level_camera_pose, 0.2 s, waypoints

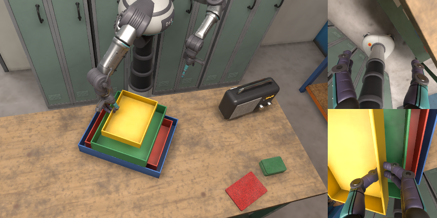R -89 904 587, 24 97 -7, -92 25 29, 0, tips 0 -4 96, 8 5 96, -8 5 96. L 235 1010 920, 0 100 0, -51 0 -86, 83, tips 0 50 96, 8 -49 97, -8 -49 97. Camera 1926, 10 82 56, 99 -12 0
R478726397524597493408525529000t500500500i500500500m500500500 L559752480500600500449500414083t500500500i500500500m500500500

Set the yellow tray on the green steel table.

R476726397525597491409526531000t500527476i500477485m500478486
